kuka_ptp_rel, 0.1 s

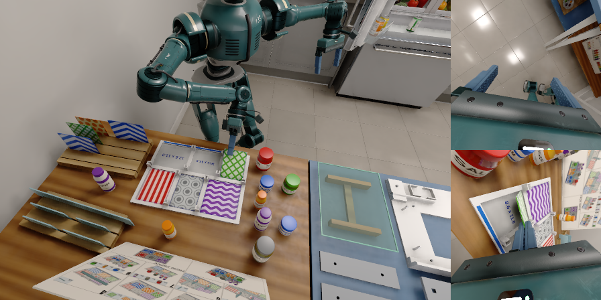R joints 94 48 -111 124 -139 100 33, 467 -279 71, 54 -51 -67, 49 -46 74, 1. L joints 97 79 -75 135 92 -95 57, 356 292 185, 30 0 -95, 1 -100 0, 110. Torso joints 365. Base. Camera 866 -576 710, -51 35 -78, 53 85 3

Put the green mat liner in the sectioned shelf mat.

R: PTP_REL {A1 0.09, A2 0.02, A3 0.05, A4 -0.09, A5 0.04, A6 0.02, A7 -0.12}
R: GRIP(40.9)
